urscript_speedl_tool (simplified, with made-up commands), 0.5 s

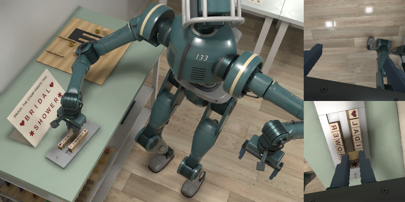R -268 1358 890, -10 99 7, -87 -12 48, 17. L 417 1154 625, 0 100 0, -78 0 63, 110. Base. Camera 1456, 4 79 61, 100 -5 0

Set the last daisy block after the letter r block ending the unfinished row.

right: speedl(in_tool([0.140, -0.051, 0.053, -0.03, 0.00, 0.10]), a=5)
right: rq_move(255)
left: speedl(in_tool([0.000, 0.000, 0.000, 0.00, 0.00, 0.00]), a=5)
left: rq_move(0)
set_base([0.000, 0.000, 0.000])
